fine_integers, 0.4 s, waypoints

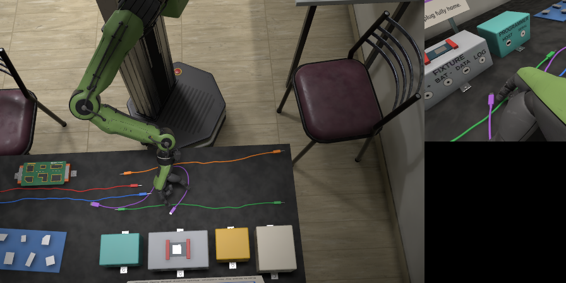R 332 -558 30, 67 -18 -72, -44 -88 -20, 51, tips 15 1 124, 15 92 126, 7 43 74, -10 40 66. Base. Camera 619 -836 1471, -17 33 -93, 92 40 -2
33209,-55769,3019,-27960,7781,-11765,5147,1516,120,12444,1488,9207,12552,651,4328,7376,-1011,4047,6605,0,0,0

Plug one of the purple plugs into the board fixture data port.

34529,-55991,2327,-27658,7557,-11866,5123,1580,149,12411,1483,9203,12554,652,4352,7307,-1010,4047,6614,13,-1,5
